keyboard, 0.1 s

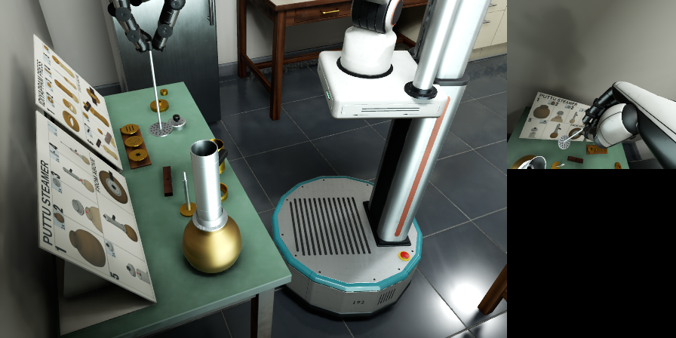R -166 285 645, -9 100 0, -100 -9 2, 2, tips 21 52 177, 33 76 178, 9 75 178, -14 60 80, -31 59 72. Base. Camera 1598, 1 66 75, 100 -1 0

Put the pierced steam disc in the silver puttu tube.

> d16 r11 s8 q1 x2
